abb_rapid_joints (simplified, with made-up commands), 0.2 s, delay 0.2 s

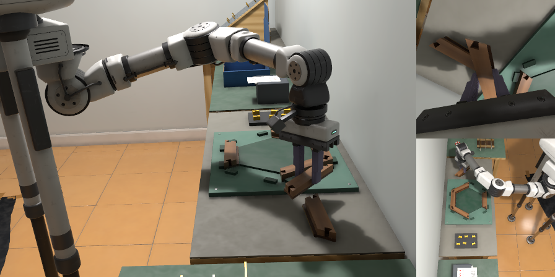R joints 22 105 96 75 74 88 -108, 549 -524 892, 0 0 -100, -21 98 0, 29. Torso joints 549. Camera -61 -1130 1327, 49 79 -38, 83 -55 -7
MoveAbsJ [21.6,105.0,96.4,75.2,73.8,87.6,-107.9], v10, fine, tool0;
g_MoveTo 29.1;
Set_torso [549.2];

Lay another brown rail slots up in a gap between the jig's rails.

MoveAbsJ [8.9,105.0,91.8,93.4,74.6,87.3,-81.2], v400, fine, tool0;
g_MoveTo 18.1;
